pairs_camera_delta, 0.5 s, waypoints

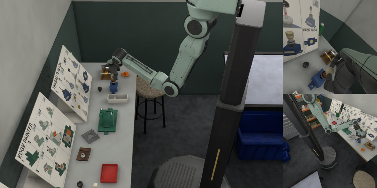R -174 -108 1961, 2 75 66, -33 -62 71, 10, tips 22 36 128, 24 76 130, 8 54 76, -13 52 68. Base. Camera 1313, -1 -75 -66

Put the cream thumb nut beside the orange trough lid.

position x=-2 y=-1 z=+1 rotation rx=-0.1 ry=-25.4 rz=-22.2 grip=-10 thumb thumb_x=+1 thumb_y=+3 thumb_z=-2 index index_x=+1 index_y=-5 index_z=-2 middle middle_x=+0 middle_y=+0 middle_z=+0 ring ring_x=+0 ring_y=+0 ring_z=+0 | base forward=+0 left=+0 turn_left=+0.0
